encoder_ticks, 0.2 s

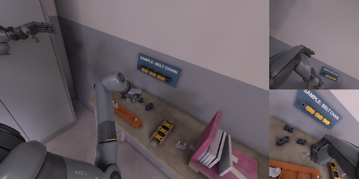R joints 10 37 -6 116 2 -95 60, 555 -396 103, 11 -6 -99, 70 -70 12, 0, tips 17 38 123, 24 53 124, 6 54 125, -14 43 56. L joints 46 73 -47 97 8 27 139, 628 125 365, -3 -98 -19, -92 10 -39, 96, tips 17 13 122, 29 -106 123, 6 -107 125, -18 -107 121. Torso joints 648. Base. Camera 33 -461 568, 80 10 -60, 20 -97 10
2161,2467,1976,3370,2075,970,2729,0,17,38,123,24,53,124,6,54,125,-14,43,56,2568,2876,1508,3157,2142,2357,3628,96,17,13,122,29,-106,123,6,-107,125,-18,-107,121,648,0,0,2048

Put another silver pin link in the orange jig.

2212,2448,1925,3339,2049,852,2758,0,17,48,119,24,51,123,6,46,121,-13,42,57,2567,2876,1508,3157,2142,2357,3628,96,17,13,122,29,-106,124,6,-107,125,-18,-107,121,648,0,0,2048
